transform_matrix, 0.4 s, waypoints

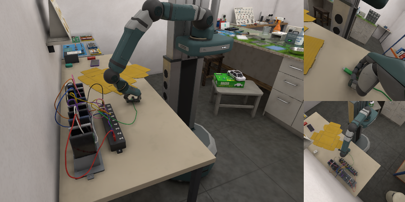R 119 -448 -4, -25 -2 -97, 15 99 -6, 0, tips 18 38 106, 19 52 108, 6 44 68. Base. Camera 1004 -698 556, -79 33 -51, 38 92 0
matrix: -0.956 0.147 -0.252 0.119 0.157 0.987 -0.020 -0.448 0.246 -0.059 -0.968 -0.004; gripper: 0.000; thumb: 0.018 0.038 0.106; index: 0.019 0.052 0.108; middle: 0.006 0.044 0.068
base: 0.000 0.000 0.000

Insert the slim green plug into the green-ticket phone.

matrix: -0.953 0.159 -0.258 0.122 0.178 0.983 -0.051 -0.448 0.245 -0.095 -0.965 0.020; thumb: 0.019 0.049 0.100; index: 0.021 0.042 0.102; middle: 0.006 0.045 0.066
